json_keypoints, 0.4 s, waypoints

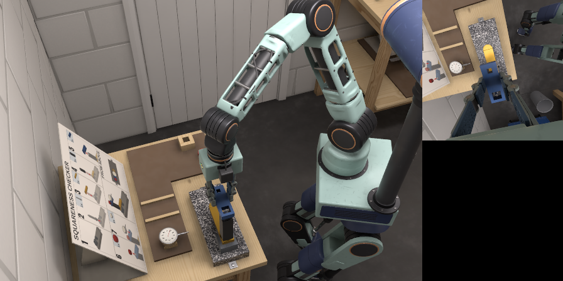R 367 239 222, 0 0 -100, -89 -45 0, 35. Base. Camera 242 964 1295, 13 -64 -75, -99 -16 -3
{"arm": {"points": [366.1, 239.1, 342.1, 391.0, 251.4, 222.2, 342.2, 226.4, 222.0]}, "base": [0.0, 0.0, 0.000]}

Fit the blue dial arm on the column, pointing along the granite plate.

{"arm": {"points": [366.8, 239.7, 325.4, 375.7, 243.4, 205.4, 357.9, 234.2, 205.5]}, "base": [-0.2, 0.4, 0.000]}
